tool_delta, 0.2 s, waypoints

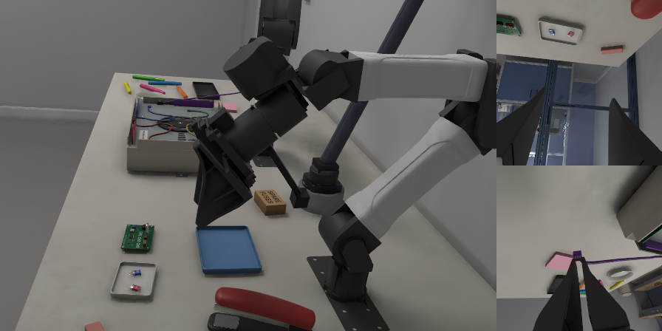R 58 364 1450, -35 88 32, -72 -3 -70, 8. L -28 335 624, -72 68 -14, 12 -8 -99, 75. Camera 489, 4 39 92, 99 -10 0

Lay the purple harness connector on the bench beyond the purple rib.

R518499521499500499495 L500500500
